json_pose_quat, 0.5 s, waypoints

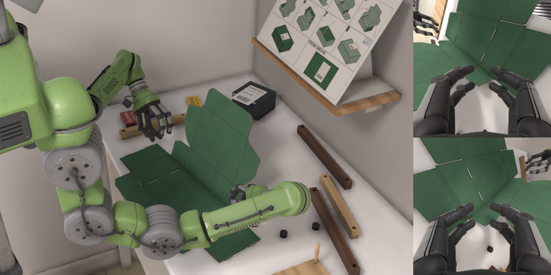R 505 -202 87, 1 74 -68, 38 62 68, 28, tips 18 -22 146, 18 22 146, -18 22 146, -18 -22 146. L 502 209 88, 1 -73 -69, -40 63 -67, 28, tips 18 22 146, 18 -22 147, -18 -22 147, -18 22 146. Base. Camera -194 -1049 1125, 46 66 -59, 82 -57 0
{"right": {"position": [0.505, -0.202, 0.087], "rotation": [0.074, -0.179, -0.898, -0.395], "gripper": 0.028, "thumb": [0.018, -0.022, 0.146], "index": [0.018, 0.022, 0.146], "middle": [-0.018, 0.022, 0.146], "ring": [-0.018, -0.022, 0.146]}, "left": {"position": [0.502, 0.209, 0.088], "rotation": [0.073, 0.188, -0.898, 0.390], "gripper": 0.028, "thumb": [0.018, 0.022, 0.146], "index": [0.018, -0.022, 0.147], "middle": [-0.018, -0.022, 0.147], "ring": [-0.018, 0.022, 0.146]}, "base": [0.000, 0.000, 0.000]}

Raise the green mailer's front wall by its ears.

{"right": {"position": [0.515, -0.175, 0.090], "rotation": [0.003, 0.001, -0.915, -0.403], "index": [0.018, 0.022, 0.147], "ring": [-0.018, -0.021, 0.146]}, "left": {"position": [0.513, 0.184, 0.091], "rotation": [0.001, 0.005, -0.916, 0.401], "index": [0.018, -0.022, 0.146]}}
